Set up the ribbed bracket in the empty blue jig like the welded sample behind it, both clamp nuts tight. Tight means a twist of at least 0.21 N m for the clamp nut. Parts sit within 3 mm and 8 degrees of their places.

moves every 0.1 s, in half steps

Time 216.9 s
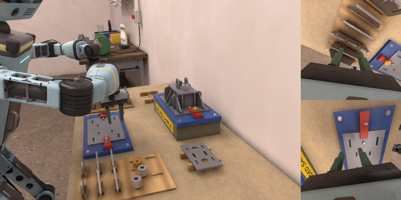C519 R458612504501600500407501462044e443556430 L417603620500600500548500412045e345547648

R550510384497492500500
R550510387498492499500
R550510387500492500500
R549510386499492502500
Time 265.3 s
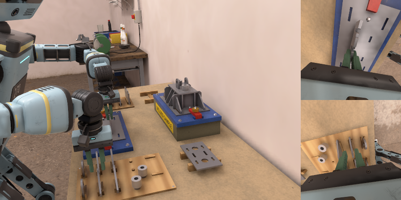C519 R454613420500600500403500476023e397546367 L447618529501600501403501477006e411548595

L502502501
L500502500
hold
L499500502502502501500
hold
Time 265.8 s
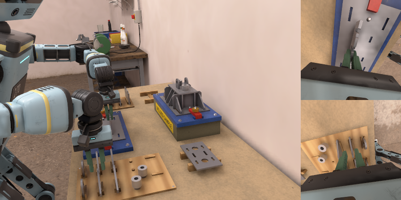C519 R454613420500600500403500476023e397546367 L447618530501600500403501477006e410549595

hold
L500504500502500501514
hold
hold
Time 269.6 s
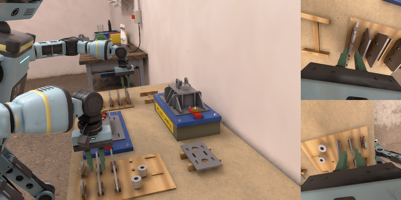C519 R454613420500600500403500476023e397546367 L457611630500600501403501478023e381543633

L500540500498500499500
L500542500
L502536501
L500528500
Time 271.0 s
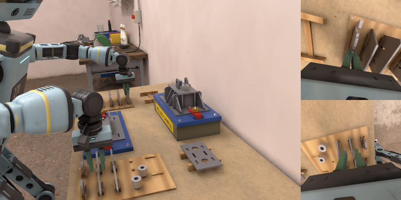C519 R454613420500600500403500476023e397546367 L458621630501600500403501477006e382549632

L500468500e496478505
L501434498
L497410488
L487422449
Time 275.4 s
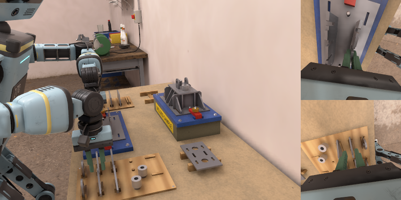C519 R454613420500600500403500476023e398546367 L432617526501600500403501477006e410547598

L502498501
L503498502
L502502501500500500500
L499504502
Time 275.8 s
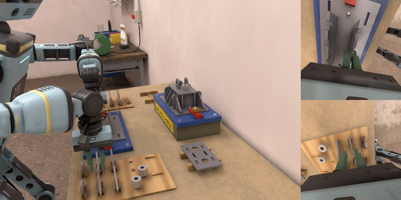C519 R454613420500600500403500476023e397546367 L433618526500600500403500477006e410548597

hold
hold
L500502500502500501514
hold
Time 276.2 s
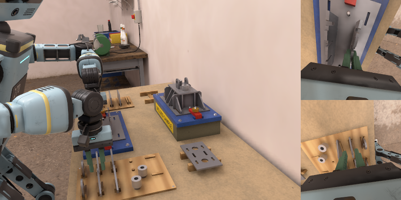C519 R454613420500600500403500476023e397546367 L433618526500600500403500477010e410548598

hold
hold
hold
L499488502
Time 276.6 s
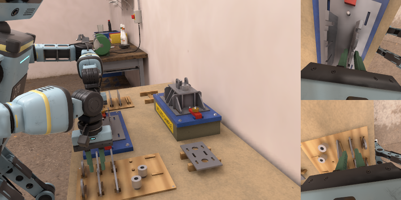C519 R454613420500600500403500476023e398546367 L433619526500600501403500477020e410548597

L498476506
L493470525
L486470553e479474550
L479478582e462474574
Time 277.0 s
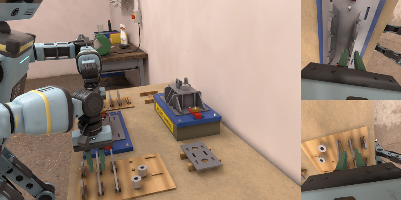C519 R454613420500600500403500476023e397546367 L431613532500600501403500477020e407544603

L473488603e446482592
L470492613e432488597
L470494613500500500503e423490592
L471492612e416488584
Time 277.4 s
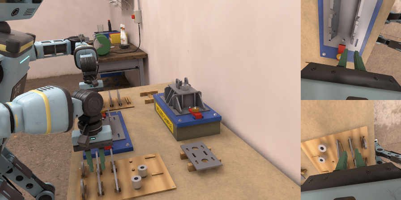C519 R454613420500600500403500476023e397546367 L424610556500600500403501477023e392541624

L471494612
L471492612
L470492613
L470492613
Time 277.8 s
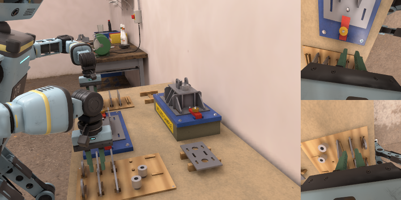C519 R454613420500600500403500476023e397546367 L417609580500600500403500477023e371540640

L471492612e400490541
L471492612503500500500
L471492609
L472494600
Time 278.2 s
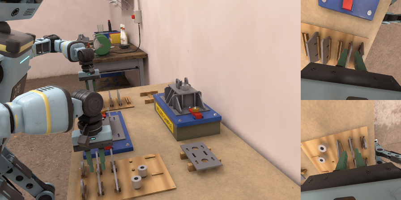C519 R454613420500600500403500476023e397546367 L410607605501600501403501477023e348539648

L477498584500500500500
L486512550
L495522519
L502522504
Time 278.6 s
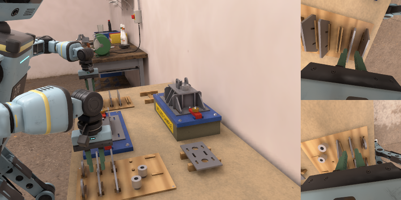C519 R454613420500600500403500476023e397546367 L407609617501600500403501477023e338540649

L502516501
L500508500
hold
hold
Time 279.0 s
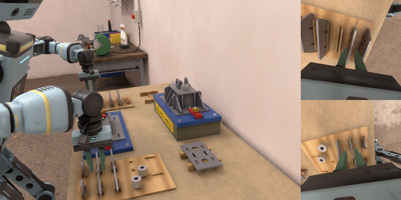C519 R454613420500600500403500476023e397546367 L407611617501600501403501477023e339540649

L501508498
L501518498
L500528500
L500536500
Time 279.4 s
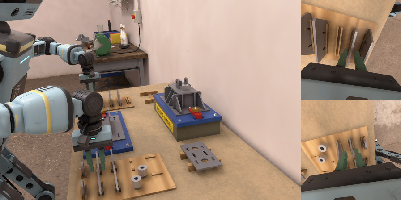C519 R454613420500600500403500476023e397546367 L407616617501600501403501477023e339541649

L500538500
L500534500
L500524500e508498499
L500516500
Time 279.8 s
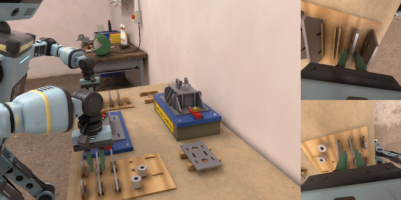C519 R454613420500600500403500476023e397546367 L407622617501600501403501477023e341542648

hold
hold
hold
L500500500500500500477
hold
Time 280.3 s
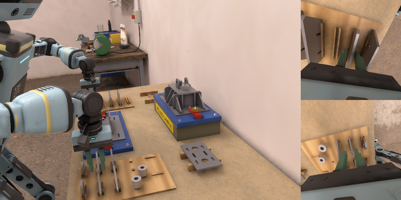C519 R454613420500600500403500476023e398546367 L407623617501600501403501477016e342542648

hold
hold
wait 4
L500488500
L500470500
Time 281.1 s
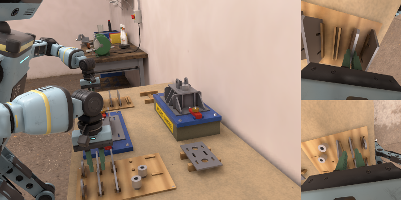C519 R454613420500600500403500476023e397546367 L407622617500600501403500477006e341542648

L500442500
L502418494500498500500
L513418464500484500500
L524432430500470500500
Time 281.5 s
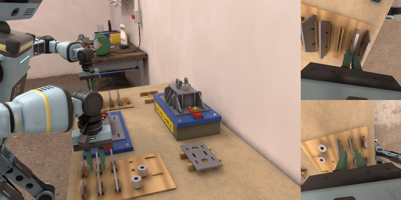C519 R454612420500600500403500476023e397546367 L408608614501600500404501472006e341539649

L534456405502460501500
L537476392500456500500e598484478
L536486386500454500500e606484469
L536486386500452500500e609486458
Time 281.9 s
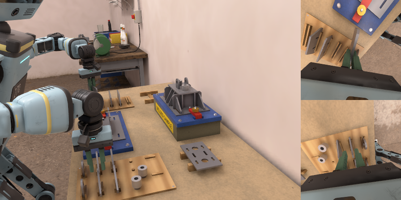C519 R454613420500600499403500476023e398546367 L416601591500600501418501443006e361536644

L539486386498452499500e605490450
L539484386498452499500e604490439
L538484387500452500500e601490429
L538486387500452500500e594492426
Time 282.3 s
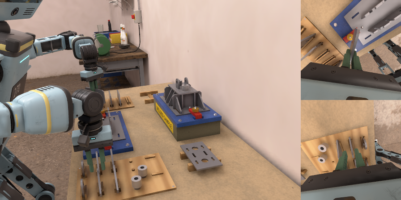C519 R454613420500600499403500476023e398546367 L425598566500600502444501417006e385534631

L538484387498452499500e585492417
L538484387498452499500e577492411
L538484387498452499500e570490405
L536486386500450500500e562496401
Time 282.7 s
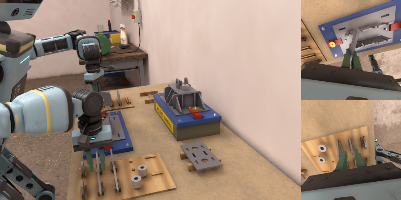C519 R454613420500600499403500476023e398546367 L433596541500600501478501402006e403532611

L538484387500452500500e554494395
L536488389498454499500e544494395
L533494399498458499500e532498403
L527502417498464499500e522504420
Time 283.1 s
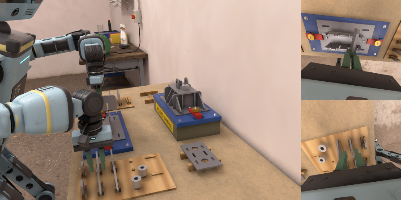C519 R454613420500600500403500476023e398546367 L442594517500600501513501401006e413532588

L516516454500478500500e511512453
L507526488e505516484
L503524502e500512503
L500516503e500508503
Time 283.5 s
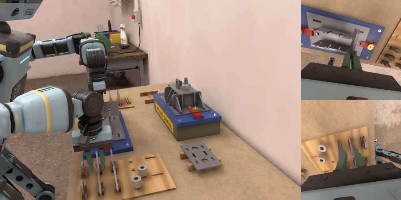C519 R454613420500600500403500476023e398546367 L444599511500600501523501403006e415535581

L499506502e499502502
hold
hold
hold
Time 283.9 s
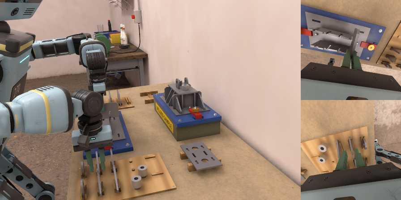C519 R454613420500600500403500476023e397546367 L444600511500600501522501403006e415535581

L502498501498500499500
L502498501
L500500500
L500504500
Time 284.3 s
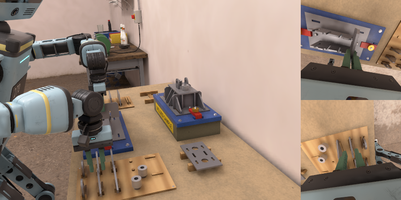C519 R454613420500600500403500476023e398546367 L444600512500600500522500403006e415535582

L500504500
L500504500
L500510500
L500518500
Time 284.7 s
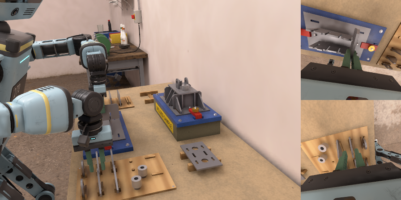C519 R454613420500600500403500476023e398546367 L444602512500600500522500403006e415537582

L500522500
L500524500
L500524500
L500524500
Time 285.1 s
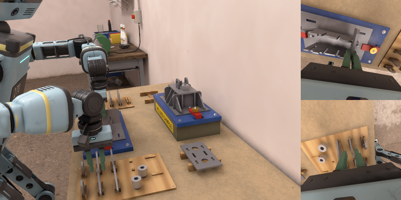C519 R454613420500600500403500476023e398546367 L444608512500600500522500403006e415540581

L500526500
L500524500
L500524500
L500524500e501508496
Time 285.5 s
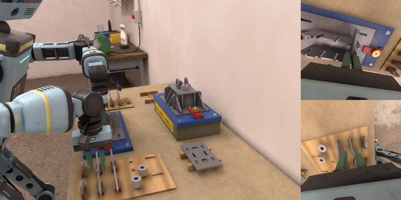C519 R454613420500600500403500476023e397546367 L444613512500600500522500403006e415544581

L500524500e501508496
L500518500e500508497
L500510500e500506500
hold
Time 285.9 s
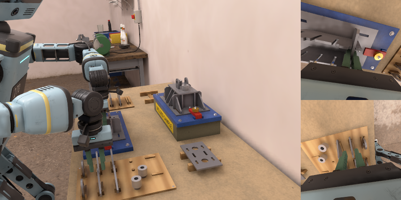C519 R454613420500600500403500476023e397546367 L444618512500600500522500403006e415545580

L500498500500498500500
hold
L500498500500500500500
L500500500500500500514
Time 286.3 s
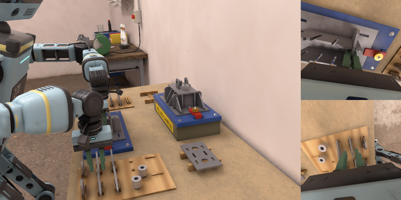C519 R454613420500600500403500476023e397546367 L444618512500600500523500403006e415546580

hold
hold
hold
hold
L499490502
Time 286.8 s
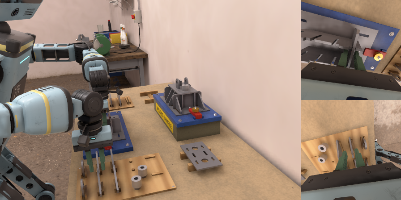C519 R454613420500600500403500476023e397546367 L444618512500600500523500403020e415546580

L499474502
L498448503500502500500
L492430514500506500500
L477442548500522500500e488458554
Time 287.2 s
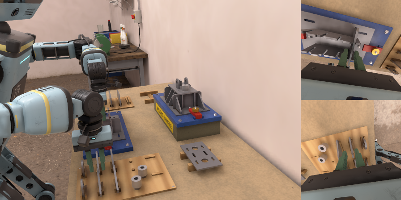C519 R454613420500600500403500476023e397546367 L443608513501600500521500402020e415540583

L463468583500536500500e475468587
L454488604500544500500e463484603
L451498609502546501500e454492604
L450504606502546501500e448496599
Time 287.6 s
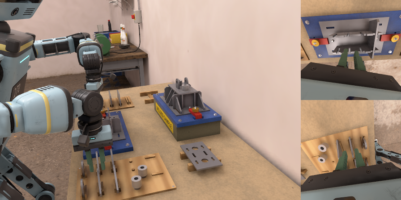C519 R454613420500600500403500476023e397546367 L434604534501600500490500400020e407535604

L450506606502548501503e438498599
L449504607502548501500e429496597
L449504607500546500500e421496588
L450504606502546501500
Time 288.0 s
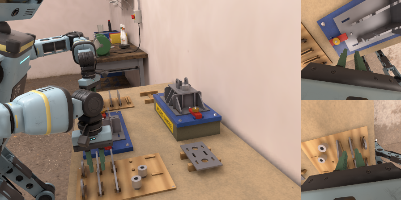C519 R454613420500600500403500476023e397546367 L422605557501600500456501410023e391535625

L453502605502546501500
L450506606500546503500
L450504606500546500500
L450502606500546500500e380500553
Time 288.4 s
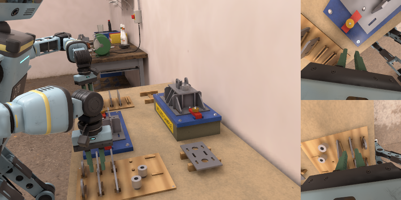C519 R454613420500600500403500476023e397546367 L411605580501600500427501431023e367536642

L450504606502546501500
L450504606502548501500
L451504604502546501500
L456504592502542501500
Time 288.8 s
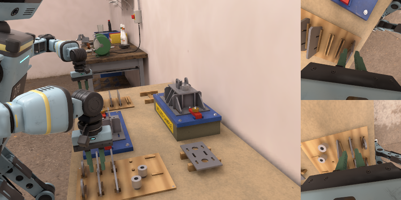C519 R454613420500600500403500476023e397546367 L400606603501600500408501460023e339538649

L462506577502536501500
L479514547501522498500
L494524518
L499522504502502501500
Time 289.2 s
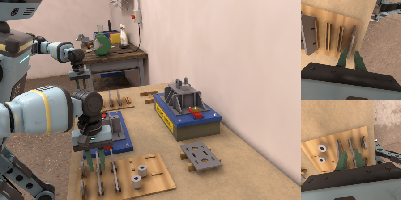C519 R454613420500600500403500476023e397546367 L394609614501600500403501477023e327540649

L500516500
hold
hold
hold
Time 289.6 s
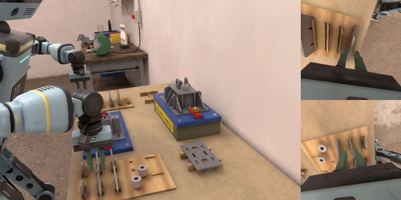C519 R454613420500600500403500476023e398546367 L394611614500600501403500477023e328540649

L500508500
L501518498
L501528498
L501534498
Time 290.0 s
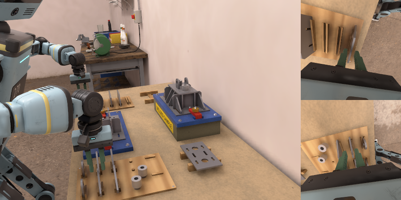C519 R454613420500600500403500476023e398546367 L395615614500600501403500477023e329541649

L500536500
L500532500
L500524500
L500516500
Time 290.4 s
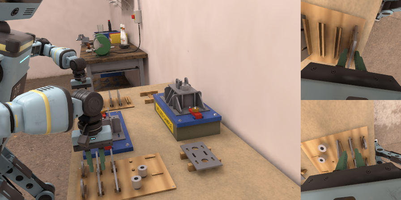C519 R454613420500600500403500476023e398546367 L395622614500600501403500477023e331542649

hold
hold
L500500500500500500477
hold
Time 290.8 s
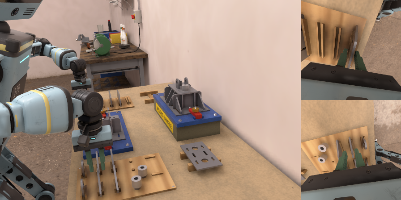C519 R454613420500600500403500476023e398546367 L395623614500600501403501477023e331542649

hold
hold
hold
hold
L500486500
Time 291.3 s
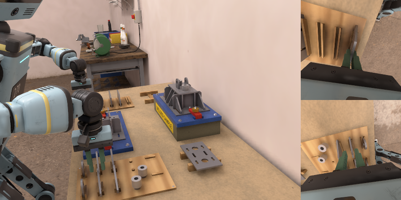C519 R454613420500600500403500476023e398546367 L395623614500600501403500477006e331542649

L500470500
L504442495500498500500
L508420483500492500500
L526434447500474500500e544482502
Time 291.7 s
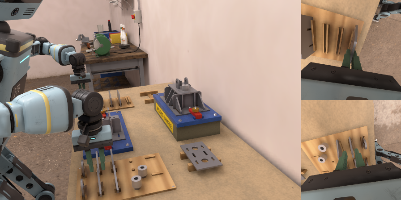C519 R454613420500600500403500476023e397546367 L395612613500600501403500475006e330540649

L545460411500456500500e599476496
L555472394500450500500e625478486
L555472391500448500500e629478474
L552474391498446499500e626478462
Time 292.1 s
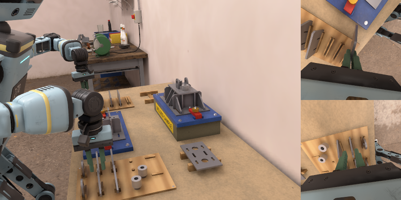C519 R454612420500600500403500476023e397546367 L405605594500600501416501446006e355535646

L552474391498446499500e622478451
L554472389498448499500e619480438
L554472392500448500500e613482431
L554472392500446500500e603482423
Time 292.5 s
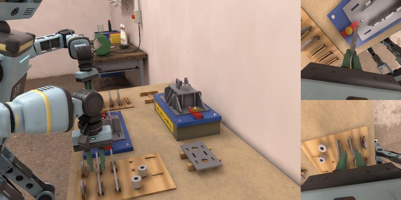C519 R454613420500600499403500476023e398546367 L418599567500600501448501415006e381531633

L554472392498446499500e592482415
L552472391498448499500e582484412
L551474393498448499500e574486406
L553474394500446500500e566484399
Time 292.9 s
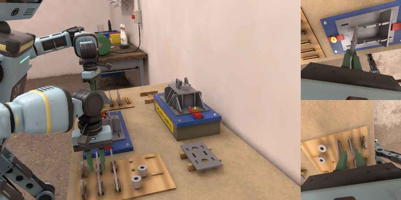C519 R454613420500600499403500476023e398546367 L430593544500600501486501401006e401528613

L554474395500448500500e555486401
L544494408498456499500e543496409
L535514429498466499500
L521528463498480499500
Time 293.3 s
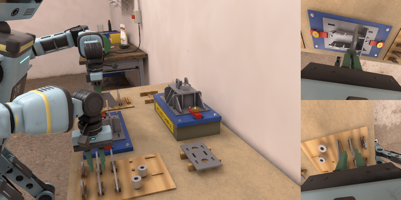C519 R454613420500600500403500476023e398546367 L440592523500600501520501402006e411527593

L507534491
L500528503
L498516503500500500500
L499506502
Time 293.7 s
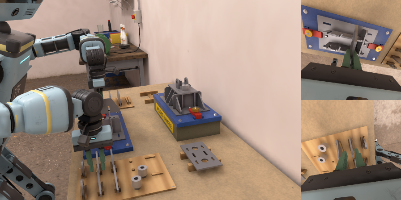C519 R454613420500600500403500476023e398546367 L441598522500600500523500403006e412530592

hold
hold
hold
L502502501
L502506501
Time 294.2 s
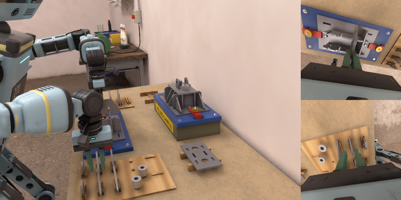C519 R454613420500600500403500476023e397546367 L441599522500600500523500403006e412531592

L500506500
L500504500
L500504500
L500506500
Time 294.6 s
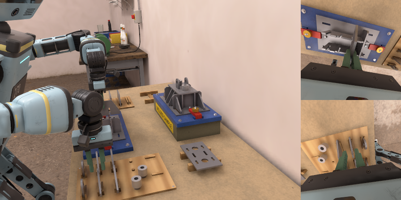C519 R454613420500600500403500476023e397546367 L442601522500600500523500403006e412532592

L500510500
L500516500
L500522500
L500524500
